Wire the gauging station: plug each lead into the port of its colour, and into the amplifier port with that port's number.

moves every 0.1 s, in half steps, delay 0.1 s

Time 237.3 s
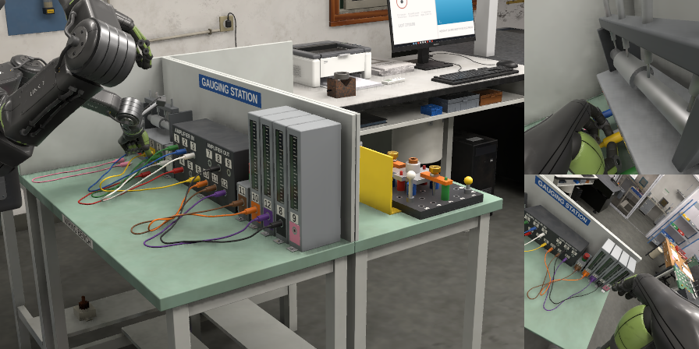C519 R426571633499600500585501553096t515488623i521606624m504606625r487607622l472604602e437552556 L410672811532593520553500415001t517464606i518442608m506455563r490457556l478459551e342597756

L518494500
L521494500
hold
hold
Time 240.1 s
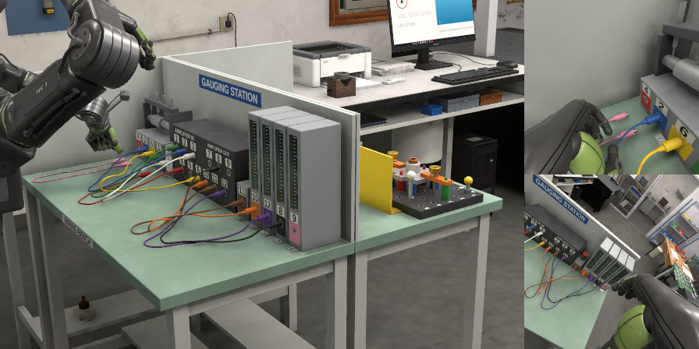C519 R428571630499600500585501553096t515488623i521606624m504606625r487607622l472604602e438552554 L388666807537590525555500417006t517468606i518437608m506457574r490460566l478461560e316594757

L485496519 B500487500
L485496519 B500487500
L485496522 B500486501
L483498523 B500485501
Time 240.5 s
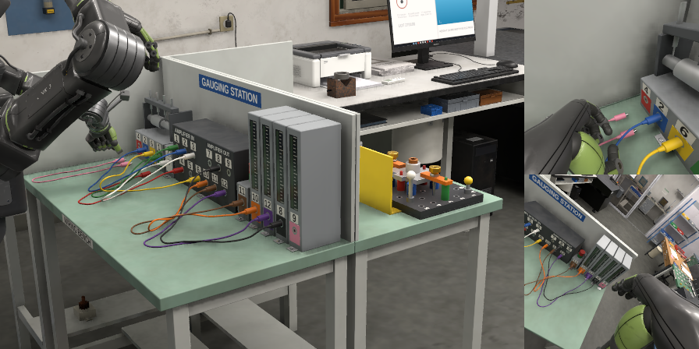C519 R431571626499600500585501553096t515488623i521606624m504606625r487607622l472604602e441552549 L388666807537590524555500417006t517468606i518437608m506457574r490460566l478461560e317594752

L483498523 B500484500
L483496523 B500484500
L483494523 B500484500
L482496526 B500483500
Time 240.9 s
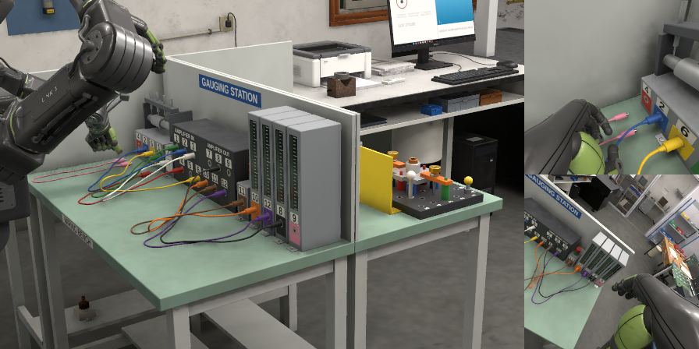C519 R434571621499600500585501553096t515488623i521606624m504606625r487607622l472604602e444552544 L388666807537589525556500417006t517468606i518437608m506457574r490460566l478461560e319595746

L483496523e500496500 B500484500
L485496522501500502500 B500485500
L485496522 B500486500
L484498520 B500486500
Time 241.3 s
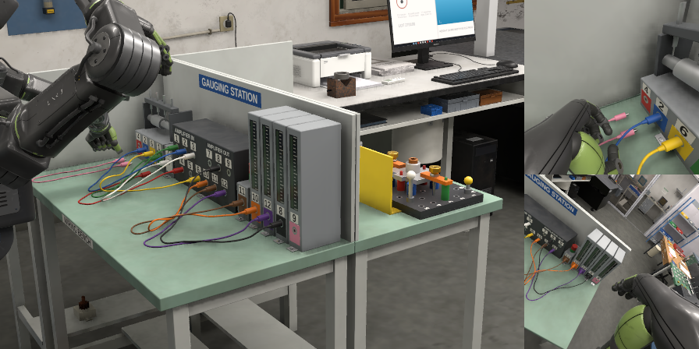C519 R438571615499600500585501553096t515488623i521606624m504606625r487607622l472604602e448552538 L388666806537590525556500417006t517468606i518437608m506457574r490460566l478461560e322594740

L487496518 B501488501
L488496516 B501489501
L489498513 B500491500
L490498510 B499492500
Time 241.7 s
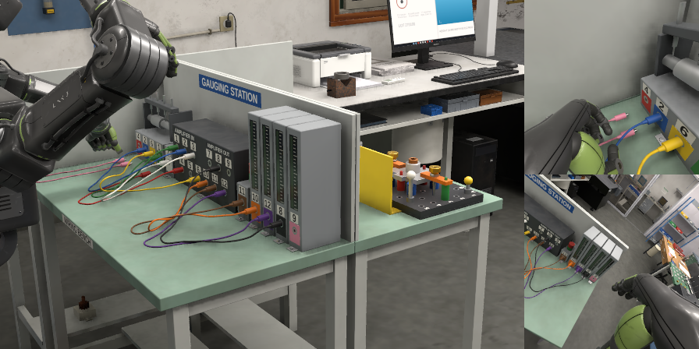C519 R441571611499600500585501553096t515488623i521606624m504606625r487607622l472604602e451552534 L388666807537590525556500417006t517468606i518437608m506457574r490460566l478461560e325594736

L493496508 B500494500
L494496506 B500496500
hold
hold
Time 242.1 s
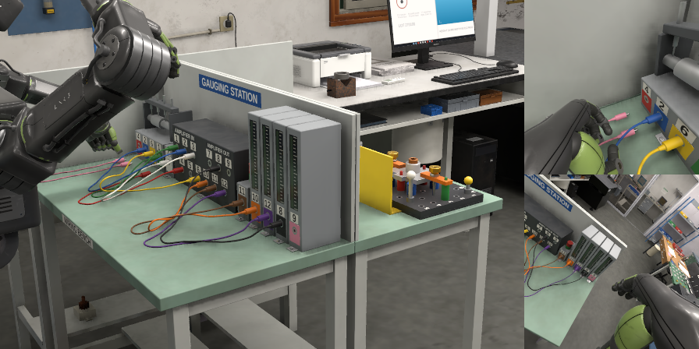C519 R442571608499600500585501553096t515488623i521606624m504606625r487607622l472604602e453552531 L388666806537590525556500417006t517468606i518437608m506457574r490460566l478461560e326595733

hold
hold
hold
hold
L490506512503498496500
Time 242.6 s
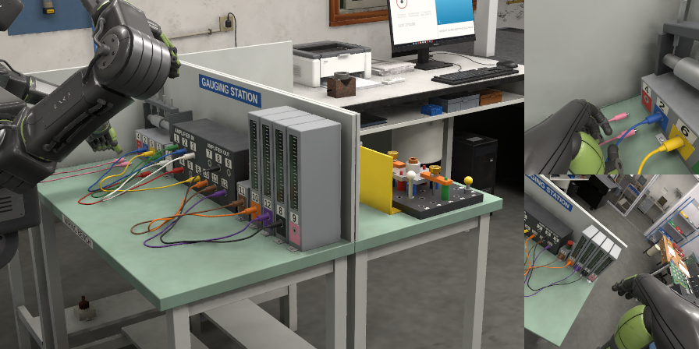C519 R442571608499600500585501553096t515488623i521606624m504606625r487607622l472604602e453552531 L388667807537590525556500417006t517468606i518437608m506457574r490460566l478461560e326595733

L480518527503498494500
L478526527503498494500
L485526519504498495500
L493514508
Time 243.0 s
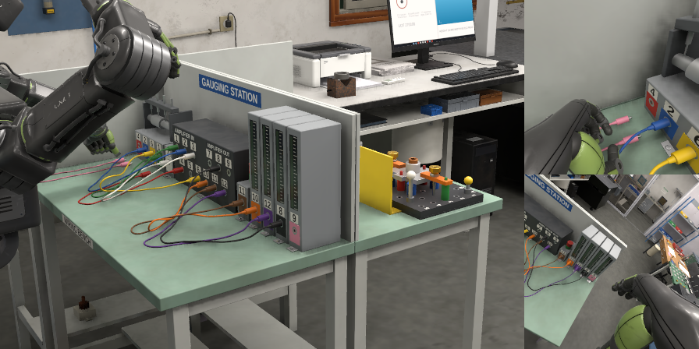C519 R442571608499600500585501553096t515488623i521606624m504606625r487607622l472604602e453552531 L385670811540588527557500418006t517468606i518437608m506457574r490460566l478461560e326597733

L498502501502500499500
hold
hold
hold
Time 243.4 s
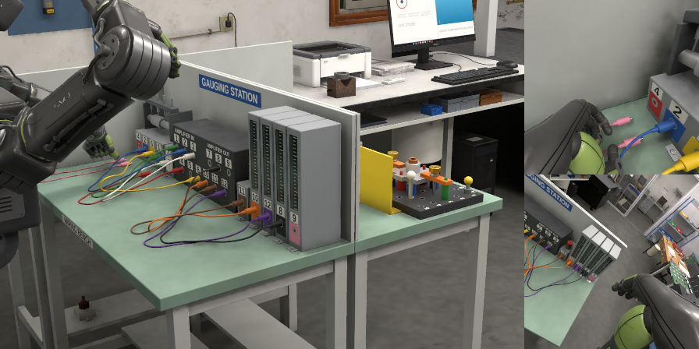C519 R442571608499600500585501553096t515488623i521606624m504606625r487607622l472604602e453552531 L384673813540587528557500418006t517468606i518437608m506457574r490460566l478461560e327598734

hold
L506490520496502497500
L512486539493504495500
L513498534494504494500
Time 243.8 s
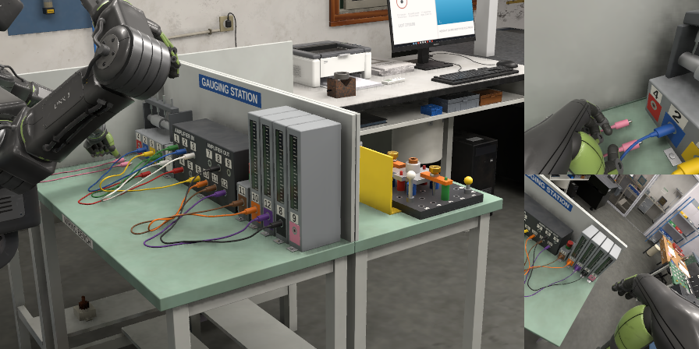C519 R442571608499600500585501553096t515488623i521606624m504606625r487607622l472604602e453552531 L385672816542587526556498417006t517468606i518437608m506457574r490460566l478461560e328598734

L513516520495502496500
L513524507495502496500
L512524498495502496500
L510518488496502497500
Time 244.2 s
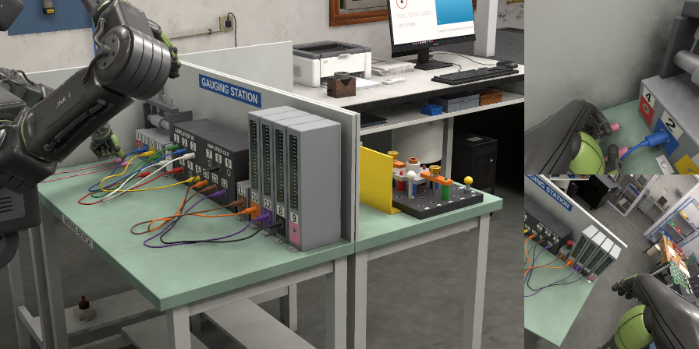C519 R443571608499600500585501553096t515488623i521606624m504606625r487607622l472604602e453552531 L388675820545587522554493416006t517468606i518437608m506457574r490460566l478461560e335601734

L510512481496502497500t500501500
L508514485
L504518491
L503512494t501500501
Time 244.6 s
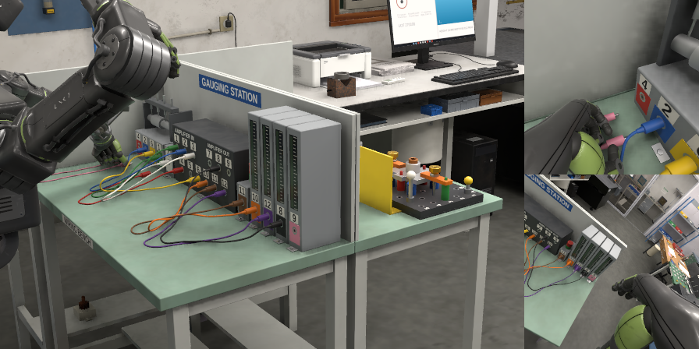C519 R442571608499600500585501553096t515488623i521606624m504606625r487607622l472604602e453552531 L390680817547586519553489416007t517469606i518437608m506457574r490460566l478461560e337603734

hold
hold
Lt500501500
hold
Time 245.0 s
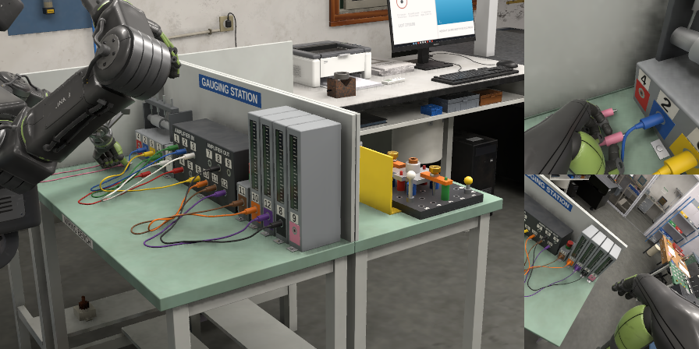C519 R442571608499600500585501553096t515488623i521606624m504606625r487607622l472604602e453552531 L391681817547586519553489416007t518468607i518437608m506457574r490460566l478461560e337604734

hold
Lt499498500i500503499
L499498498t499495500i501506500
hold
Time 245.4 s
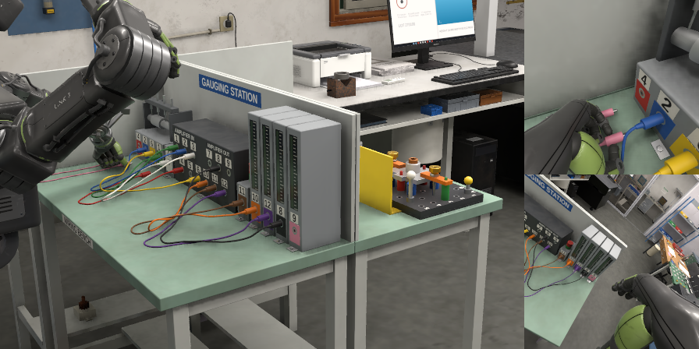C519 R442571608499600500585501553096t515488623i521606624m504606625r487607622l472604602e453552531 L391681817547586519553489416005t518468606i518439608m506457574r490460566l478461560e337604734

L498498496t500498500i500503500
L492492493t501497498i501505497m500500499r500500499l501500499
L482484492t501491495i502510494m500500497r500500497l501500497
L465474485t501487493i503513492
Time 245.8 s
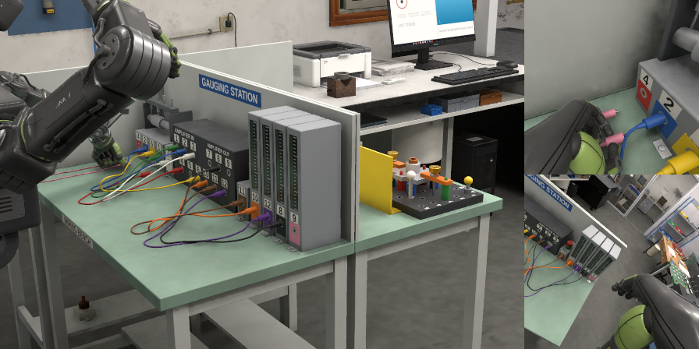C519 R443571608499600500585501553096t515488623i521606624m504606625r487607622l472604602e453552531 L390681816547586519553489416002t518466606i518442608m506457573r490460565l479461559e336603734

L453468480t501487493m500500497r500500497l501500497
L458458481i501513492m500500497r500500497l501499497
L476450488t502491495i497509495m500500497
L491464491t502495497i498506497m500500497r500500497l500500498
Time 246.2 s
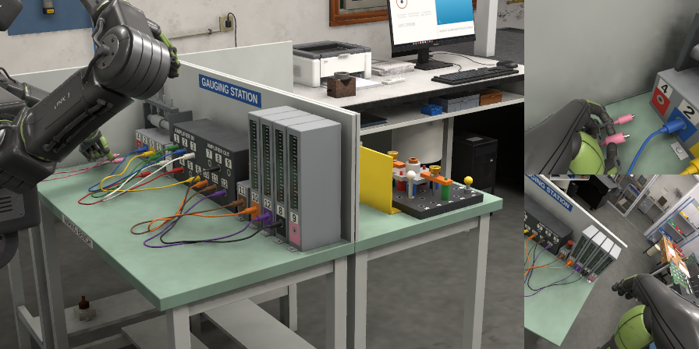C519 R442571608499600500585501553096t515488623i521606624m504606625r487607622l472604602e453552531 L381673813547586519553490416000t517465606i520442608m506457569r490460561l479461555e324599733

Li501506497m500500497l500500498
Lm500500497r500499497l500500498
L500498500m500500497l500499498
hold
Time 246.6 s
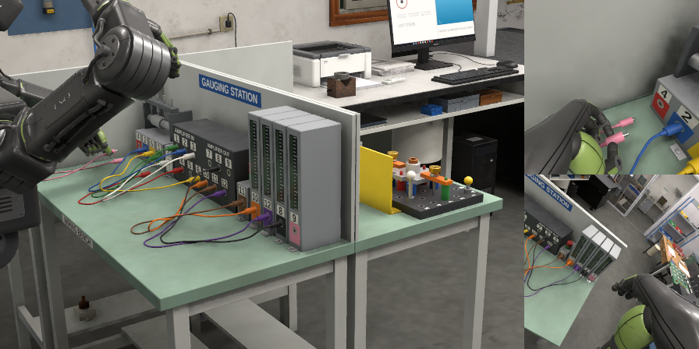C519 R443571608499600500585501553096t515488623i521606624m504606625r487607622l472604602e453552531 L381671813547586519553490416001t518465606i519442608m506457565r490459558l479460553e321598733

L500492496m500499498r500499498l500499499
L507472480
L518448466
L526426452499500503500m500499499r499499499l500499499
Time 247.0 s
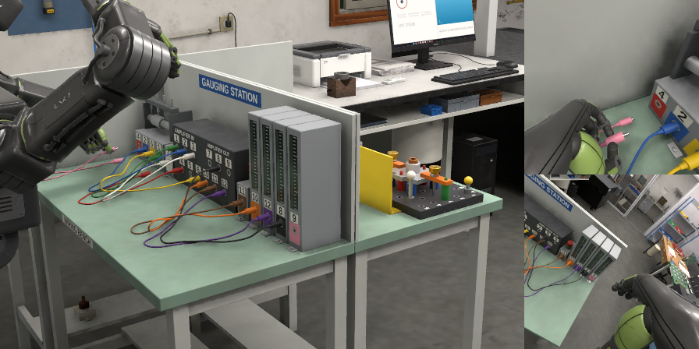C519 R442571608499600500585501553096t515488623i521606624m504606625r487607622l472604602e453552531 L382667810547586519553490416002t518465606i519442608m506456563r490458556l478459551e320597732

L529416444498498505500t501494497i501507496e483472493
L538418435t501492496i501508495
L544424429499500503500t500491496i501509495r500499500
L552442424497500504500t501490495i502510494
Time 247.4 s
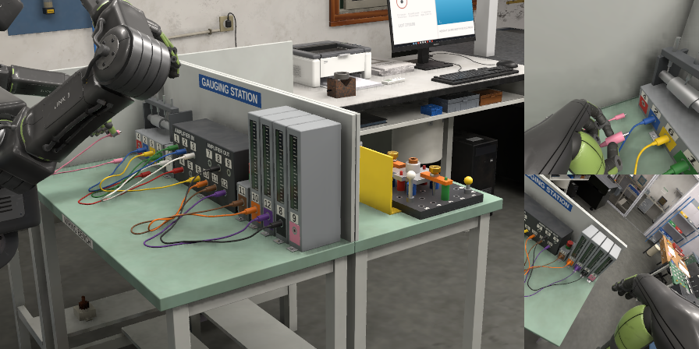C519 R442571608499600500585501553096t515488623i521606624m504606625r487607622l472604602e453552531 L388652800545587519554490416002t518465606i519442608m506455562r490458556l478458551e316592731

L560456418497500504500t501488494i502512493
L565466413497500504500t501487493i502513492
L566466412
L565470413499500503500e553476506
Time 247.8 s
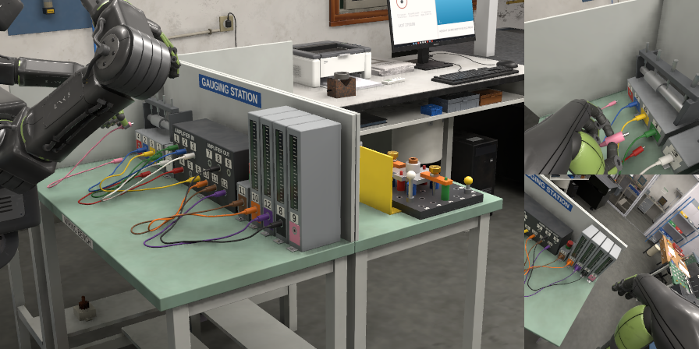C519 R442571608499600500585501553096t515488623i521606624m504606625r487607622l472604602e453552531 L402642781542589518554491416002t517465606i522443608m506455562r490457556l478458551e320589732

L565472413497500504500t502489494i497510494e561470504
L565480413497500504500t504490495i496508495e566472501
L565490409497500504500t504492496i497507496
L563502410t503494497i499506497
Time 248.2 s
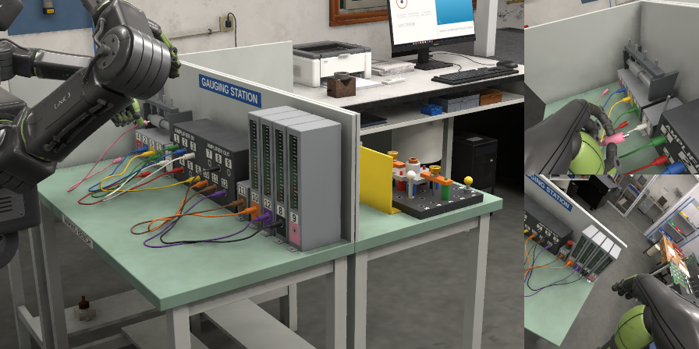C519 R443571608499600500585501553096t515488623i521606624m504606625r487607622l472604602e453552531 L416637762540590517555491417002t517465606i521443608m506455562r490457556l478458551e333583733

L563508410499500503500
L561512411500500504500
L561510411497502504500t501494497
L563510410497502504500
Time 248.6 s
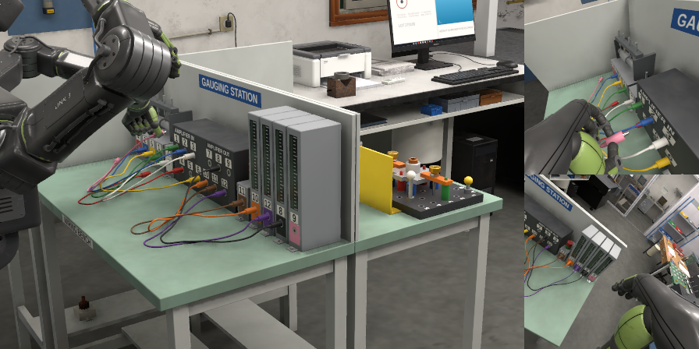C519 R443571608499600500585501553096t515488623i521606624m504606625r487607622l472604602e453552531 L427639745538591517555492417002t518465606i519443608m506455562r490457556l478458551e351581731

L561512411e591494467
L562514412499500503500
L564518416
L569528422497500504500
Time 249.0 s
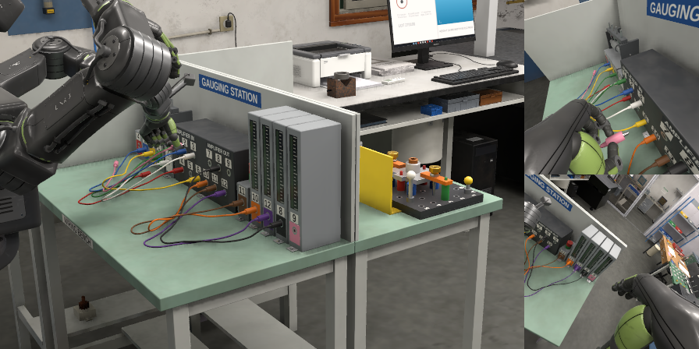C519 R443571608499600500585501553096t515488623i521606624m504606625r487607622l472604602e453552531 L443643723535592515555493417002t518465606i519443608m506455562r490457556l478458551e370581724

L572536432
L573542445498500501500i501506496
L568542461498500501500t501492496i501508495
L558536485t501491496i501509495
